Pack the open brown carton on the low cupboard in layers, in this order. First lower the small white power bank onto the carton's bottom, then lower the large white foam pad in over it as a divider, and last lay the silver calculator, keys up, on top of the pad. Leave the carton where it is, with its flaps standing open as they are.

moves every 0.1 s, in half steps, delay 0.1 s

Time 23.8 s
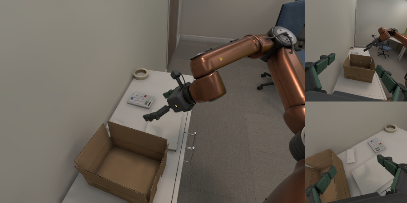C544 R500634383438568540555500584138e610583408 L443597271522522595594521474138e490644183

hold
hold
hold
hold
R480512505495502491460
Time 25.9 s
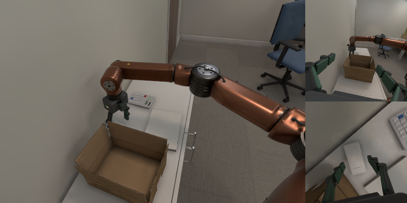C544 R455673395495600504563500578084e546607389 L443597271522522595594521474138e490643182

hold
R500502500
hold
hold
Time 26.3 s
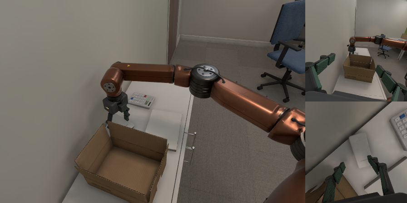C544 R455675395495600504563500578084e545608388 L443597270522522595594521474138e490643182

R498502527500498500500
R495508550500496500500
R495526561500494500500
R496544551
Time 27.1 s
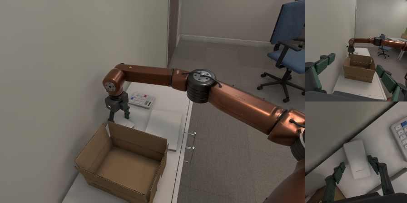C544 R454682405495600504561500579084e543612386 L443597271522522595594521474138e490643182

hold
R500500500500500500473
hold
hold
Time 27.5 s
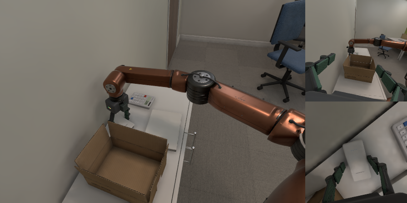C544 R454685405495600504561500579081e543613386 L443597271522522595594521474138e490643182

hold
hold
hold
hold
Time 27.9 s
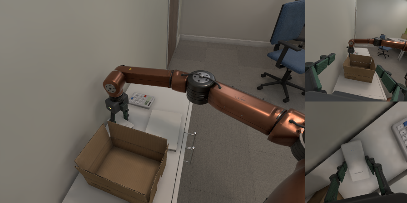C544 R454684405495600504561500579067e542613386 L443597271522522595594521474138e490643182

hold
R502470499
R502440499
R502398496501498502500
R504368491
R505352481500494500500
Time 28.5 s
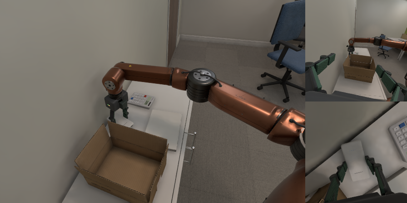C544 R454681405495600504561500579067e543610386 L443597271522522595594521474138e490643182

R508348474500492500500
R509348464499488498500
R514352452500488500500
R517364431499486498500
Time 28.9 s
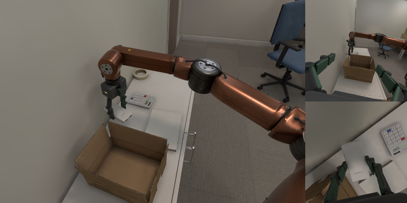C544 R454657402494600504558500581067e544599387 L443597271522522595594521474138e490643182

R523382410500486500500
R527410386499484498500
R532434369500484500500
R536460357499484498500
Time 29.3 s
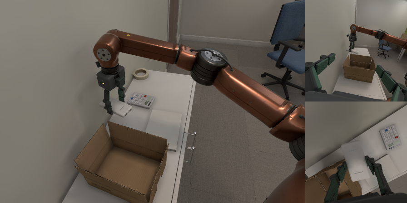C544 R457640392494600504553500585067e547590387 L443597271522522595594521474138e490643182

R537480352499486498500
R538496349499486498500
R537502347497486499500
R538506349497486499500
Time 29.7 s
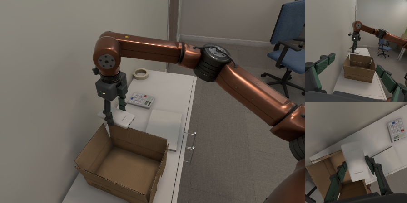C544 R462634369494600504545499589067e548588388 L443597271522522595594521474138e490643183

R537506355497488499500
R533506371499488498500
R525504394
R516502430499494498500
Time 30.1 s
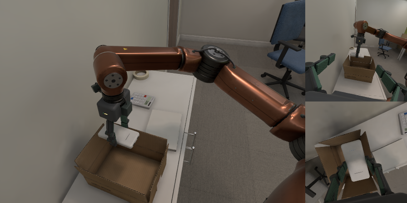C544 R467635348493600503539500592067e546588386 L443597271522522595594521474138e490643183

R510500462
hold
hold
hold
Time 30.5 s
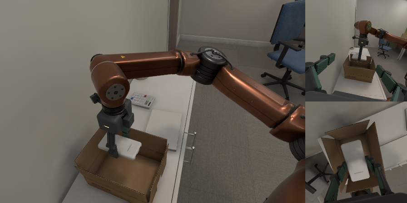C544 R469635339494600503537500593067e544588384 L443597271522522595594521474138e490643182

hold
hold
R502528499
R502560499
R503602501
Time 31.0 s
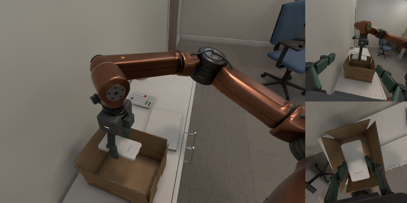C544 R469637339494600503537500593067e544588384 L443597270522522595594521474138e490643182

R501630502
R503646501498498501500e504562519
R503650501
R502640499
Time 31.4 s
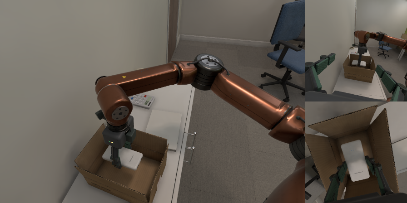C544 R469656339494600503536500593067e544596386 L443597271522522595594521474138e490643182

R502628499
R502606499
R503590501
R503568501
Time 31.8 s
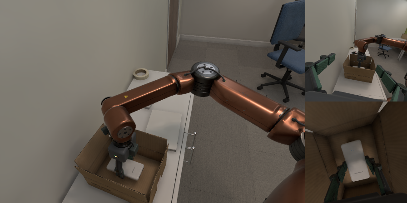C544 R469675339494600502536500593067e544605387 L443597271522522595594521474138e490644182

R502548499
R502528499
R502514499500500500514
hold
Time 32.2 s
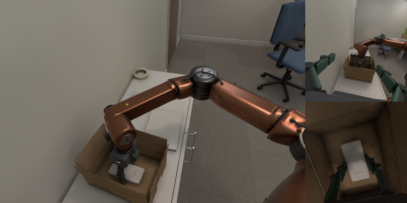C544 R469682339494600502536500593067e544609388 L443597271522522595594521474138e490644182

hold
hold
hold
R500500500
hold
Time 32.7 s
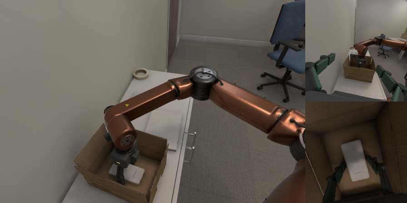C544 R469683339494600502536500593081e544610388 L443597270522522595594521474138e490644182

hold
R500468500
R500434500
R500392500
R502364499
R502348499
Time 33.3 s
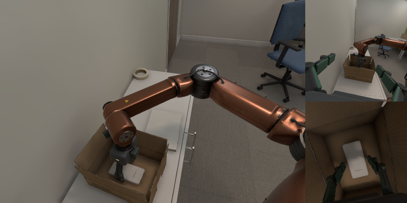C544 R469676339494600502536500593081e544607388 L443597271522522595594521474138e490644183

R501340502502502499463
R505338504500504500500
R512342509500508500500
R529358525498520501500
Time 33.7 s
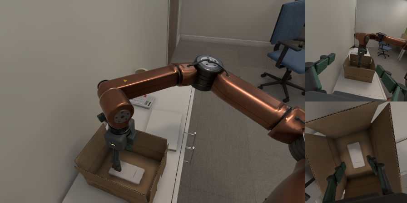C544 R469653339493600502537500593076e545596387 L443597271522522595594521474138e490644183

R549380543497532499500
R565416562496544500500e567456542 Le500498500
R573448568496550500500
R578474572494554501500
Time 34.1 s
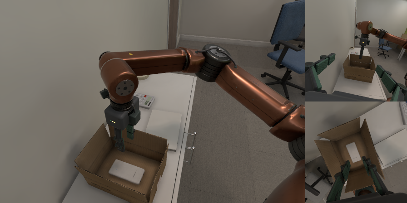C544 R475634344493600502548502588044e550588389 L443597270522522595594521474138e490644183

R578490572494554501500
R579500574494556501500
R579508574495556503500
R581518573497556502500
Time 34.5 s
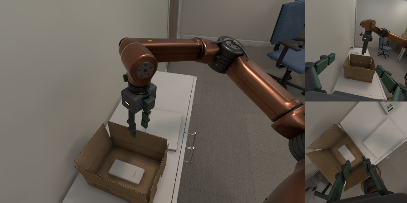C544 R486631355492600501570505571044e564586398 L443597270522522595594521474138e490644182

R580526571497554502500
R580536571495554503500
R578542572495554503500
R578552572496556505500
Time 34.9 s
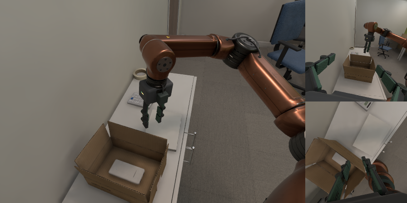C544 R498634365490600501587508548044e579586404 L443597270522522595594521474138e490644182

R579562569498556504500
R579574569498556504500
R578582568498554504500
R579590569498554504500
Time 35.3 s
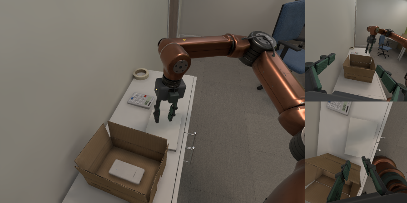C544 R509643376488599503597511521044e597587408 L443597271522522595594521474138e490644182

R578598568499554505500
R570608563499550505500
R562614556499544505500
R542608543499532503500
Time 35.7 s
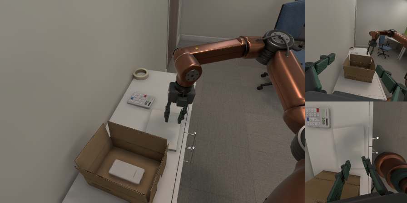C544 R521657386487599505599514493044e612586409 L443597271522522595594521474138e490644182

R526592529499522503500
R513562513
hold
R504512502
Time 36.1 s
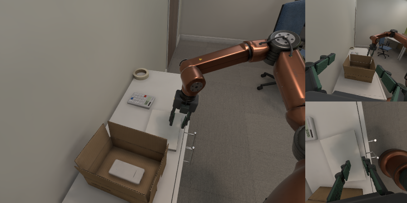C544 R526672392486599507596515479044e617587409 L443597271522522595594521474138e490644182

hold
hold
hold
R500516500
R498530501
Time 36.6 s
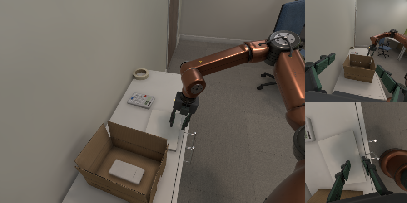C544 R526674392486599507596515478044e617587409 L443597271522522595594521474138e490643182

R497544499
R497548499
R499542498
R499534498
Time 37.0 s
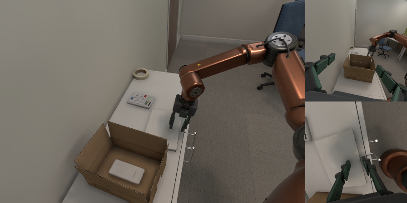C544 R526679392486599507596515478044e616589409 L443597271522522595594521474138e490644182

R500522500
hold
hold
hold
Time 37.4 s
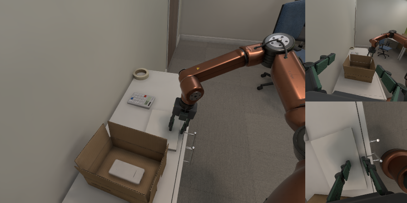C544 R525682392485599507596516478044e615590410 L443597270522522595594521474138e490643182

R502508499501500497460
R502508499501500497460
R502508499499500498460
R504508500499500498463
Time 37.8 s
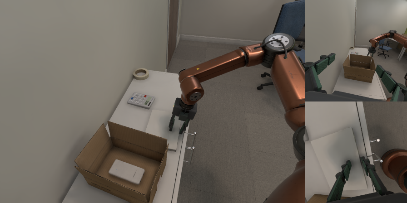C544 R525683392485599507596517478037e615590410 L443597270522522595594521474138e490644182

hold
hold
hold
R506508499500500496500
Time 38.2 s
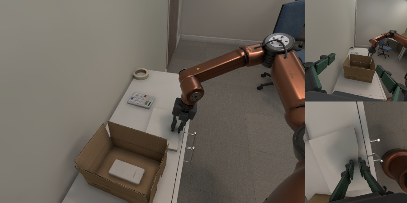C544 R525682392484598507596517478014e615590410 L443597270522522595594521474138e490644182

hold
hold
hold
hold
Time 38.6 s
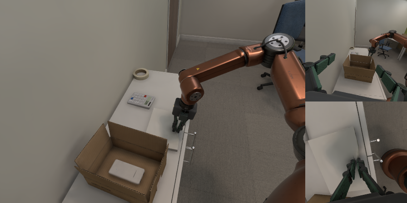C544 R525683392485599507596516478008e615590410 L443597270522522595594521474138e490644182

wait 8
R504478500
R504446500
R503406501
R500372500
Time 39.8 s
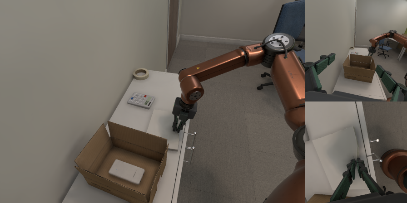C544 R526681392486599507596516478008e615589410 L443597271522522595594521474138e490644182

R500354500
R499348498
R500346500
R499346498
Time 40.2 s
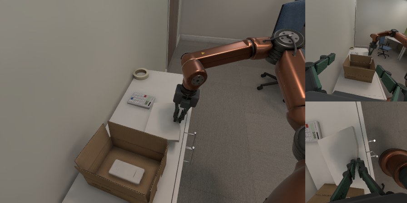C544 R526661392486599507596516478008e619585408 L443597271522522595594521474138e490643182

R502344499
R502346499
R499346498e477484497
R495348496500496500500
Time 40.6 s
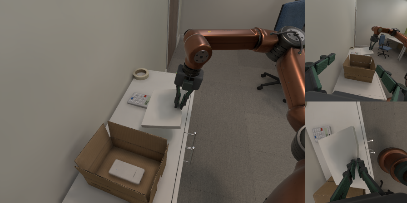C544 R526638392486599507596516478008e619583407 L443597271522522595594521474138e490643182

R481364483501484502500
R466384471501470502500
R452422459502460503500
R442454453500452504500
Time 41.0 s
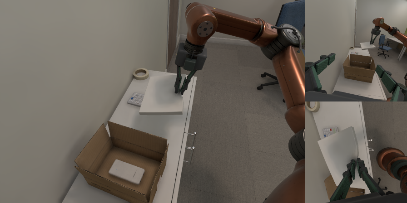C544 R524617390485599506597516483008e613580407 L443597271522522595594521474138e490644182

R438482451501450506500
R437496449500448507500
R437502449500448507500
R437506449498448508500
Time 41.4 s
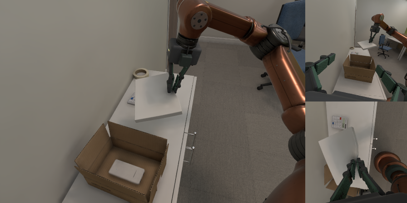C544 R515612384482598502598518508008e603580407 L443597271522522595594521474138e490644182

R437508449497446507500
R438508451497448507500
R437508449497446507500
R439508448497448507500
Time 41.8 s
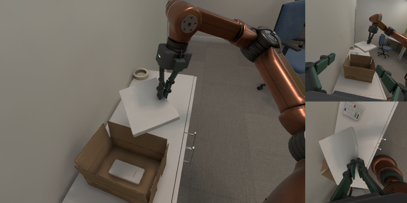C544 R505613376479598496592521534008e594582407 L443597271522522595594521474138e490644182

R439508448497448507500
R439508448497448507500
R437506449497448507500
R437508449496448505500
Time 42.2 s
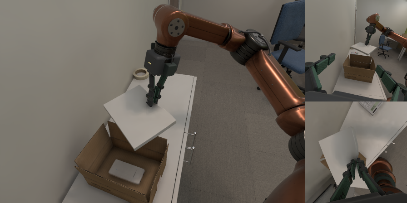C544 R496614369479597488579524557008e585584405 L443597271522522595594521474138e490644182

R439508448496448505500
R440508450496448505500e433512477
R440508450494448506500
R442506453494450506500
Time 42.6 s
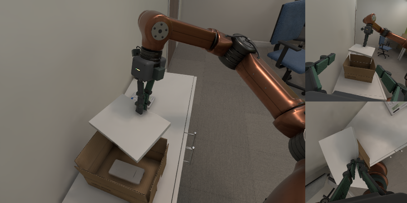C544 R488615362481596482563527573008e574587403 L443597271522522595594521474138e490644182

R449506458495456503500
R458504465497464502500
R474502476
R487500487499488503500
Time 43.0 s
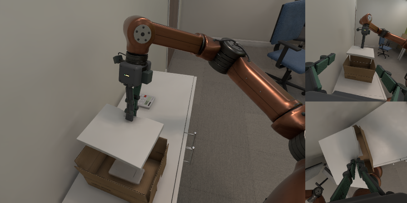C544 R478616355485595474540530587008e564588398 L443597271522522595594521474138e490644182

hold
R499500498
hold
hold
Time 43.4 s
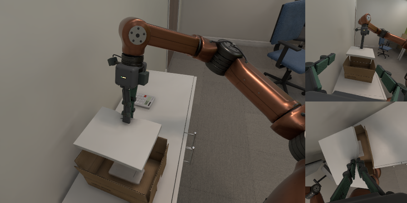C544 R477616353485595473535531588008e562588397 L443597271522522595594521474138e490644182

R500526500
R500554500500498500500
R498590501505498497500
R495616499513496495500
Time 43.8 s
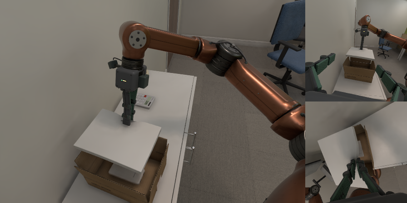C544 R476619353485595473535531589007e562590398 L443597270522522595594521474138e490644182

R494630494524496490500
R494636490532498488500
R495634487540498485500
R496630486545500485500
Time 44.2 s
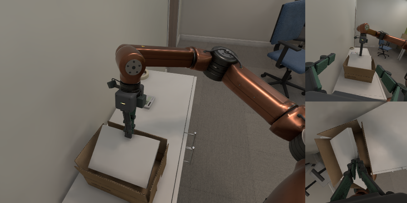C544 R475639353491598484535519592004e560595398 L443597271522522595594521474138e490644182

R495628484545500485500
R495624484543500486500
R498616492535500488500
R501604502525500492500
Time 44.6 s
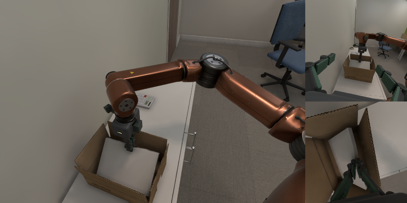C544 R474659350499600506535495593004e551599392 L443597271522522595594521474138e490644182

R504590507516500495500
R505574509510500497500e489522493
R506558506
R504542502
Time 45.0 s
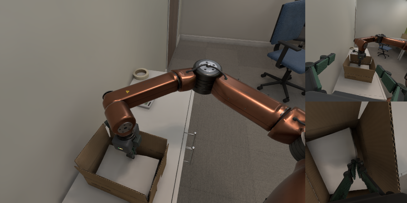C544 R475672351502599515535485593004e546603389 L443597271522522595594521474138e490644182

R502526499
R500512500500500500521
R500500500
R499492498
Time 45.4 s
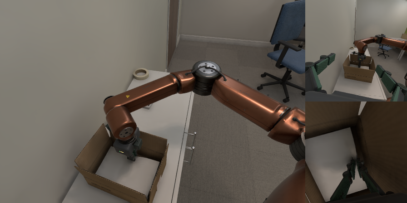C544 R475676351503599516535484592010e546605389 L443597271522522595594521474138e490644182

R499488498
hold
hold
hold
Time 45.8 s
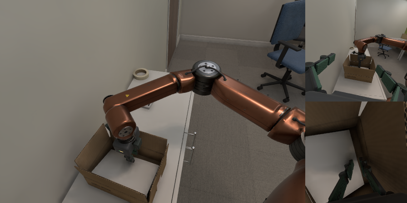C544 R475675351503599516535484592025e546604389 L443597270522522595594521474138e490644182

hold
hold
hold
hold
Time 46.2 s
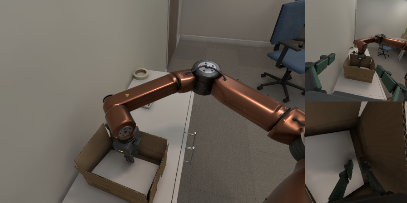C544 R475675351503599516535484592025e546604388 L443597270522522595594521474138e490644182

R500470496
R499438491
R495398484
R493372481
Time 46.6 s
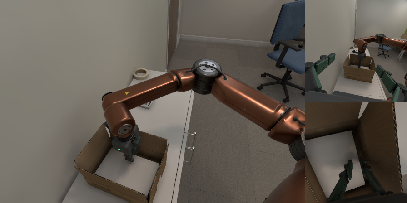C544 R475672351503599516535484592026e545603388 L443597271522522595594521474138e490644182

R492354479
R492348484502498503540
R495348503504498511540
R499358526506496522540
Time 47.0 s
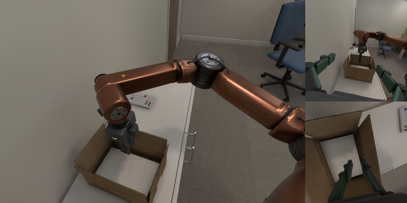C544 R473652348502599516535485592027e544594386 L443597271522522595594521474138e490644182

R503384559508496533540
R505416583510494541540
R508448603512494547540
R508472611514494550540
